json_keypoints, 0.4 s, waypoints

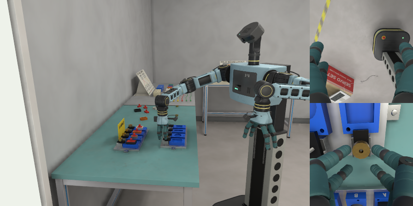R 591 -131 59, -1 0 -100, 53 85 0, 30, tips 19 -23 131, 19 23 131, -19 23 131, -19 -23 131. L 373 400 198, 0 0 -100, 0 -100 0, 112, tips 19 66 131, 19 -66 131, -19 -66 131, -19 66 131. Base. Camera 1130 1126 621, -35 -90 -25, -93 37 -3
{"right": {"points": [591.7, -131.2, 178.8, 577.2, -152.3, 58.9, 603.9, -109.8, 58.7], "thumb": [18.7, -23.1, 131.3], "index": [18.6, 23.3, 131.4], "middle": [-18.6, 23.2, 131.2], "ring": [-18.6, -22.9, 131.1]}, "left": {"points": [373.1, 400.3, 318.5, 372.9, 334.4, 198.5, 372.7, 466.1, 198.5], "thumb": [18.6, 66.1, 131.0], "index": [18.6, -66.1, 131.0], "middle": [-18.6, -66.1, 131.0], "ring": [-18.6, 66.1, 131.0]}, "base": [0.0, 0.0, 0.000]}

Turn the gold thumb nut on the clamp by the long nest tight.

{"right": {"points": [591.1, -111.6, 179.2, 603.9, -133.4, 59.3, 577.9, -90.4, 59.2], "thumb": [18.8, -23.1, 130.8], "index": [18.6, 23.6, 131.3], "middle": [-18.6, 22.9, 130.9], "ring": [-18.6, -22.8, 131.2]}, "left": {"points": [373.0, 400.0, 318.7, 372.8, 334.2, 198.7, 372.6, 465.9, 198.8]}, "base": [0.1, -0.1, 0.000]}
